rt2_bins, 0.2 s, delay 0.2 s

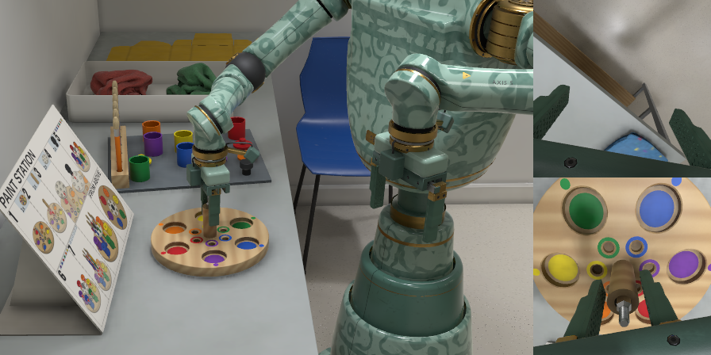R 492 -96 74, 1 -1 -100, 20 98 0, 39. L 410 370 272, 1 0 -100, 0 100 0, 110. Base. Camera 1136 1109 843, -49 -75 -45, -84 54 1

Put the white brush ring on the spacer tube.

0 128 128 151 128 128 128 165 128 128 128 128 128 128 0 128 128 128
